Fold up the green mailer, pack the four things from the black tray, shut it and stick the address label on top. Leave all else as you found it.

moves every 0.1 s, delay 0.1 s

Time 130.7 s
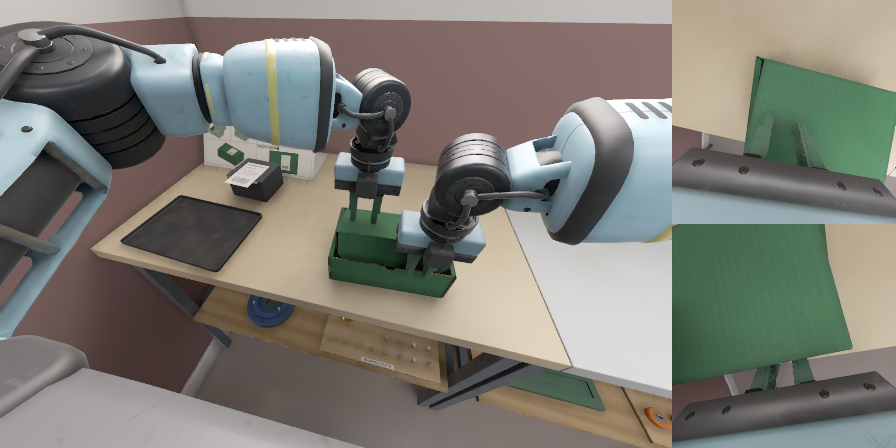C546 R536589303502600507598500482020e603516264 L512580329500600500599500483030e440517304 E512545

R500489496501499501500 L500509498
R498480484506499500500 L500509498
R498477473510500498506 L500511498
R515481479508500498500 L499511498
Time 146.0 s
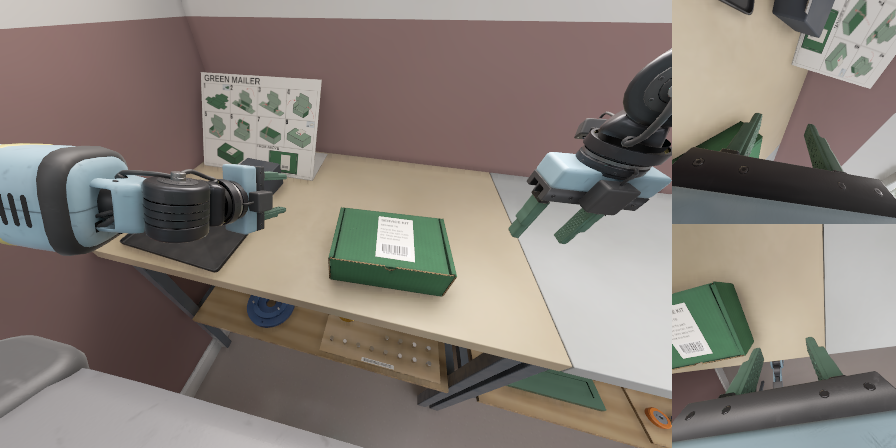C546 R580568306500600500599501485060e624515242 L469573343538548579507413550060e376525282 E512545

hold
hold
hold
hold
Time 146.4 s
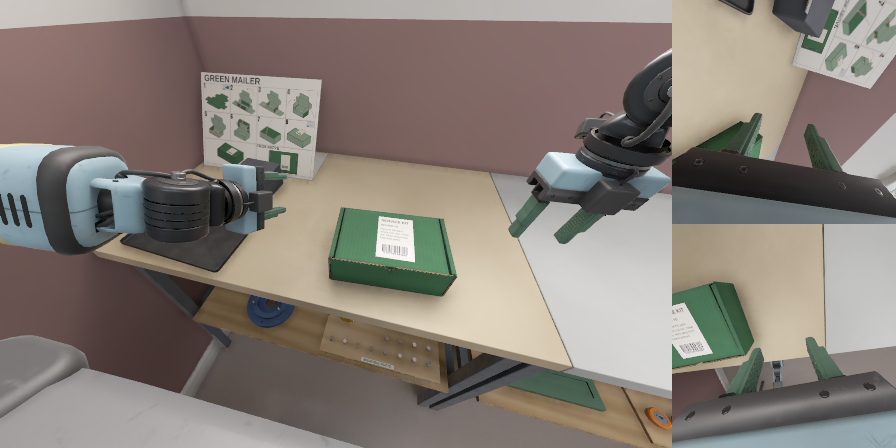C546 R580568306500600500599501485060e624515242 L469573343538548579507413550060e376525282 E512545

done
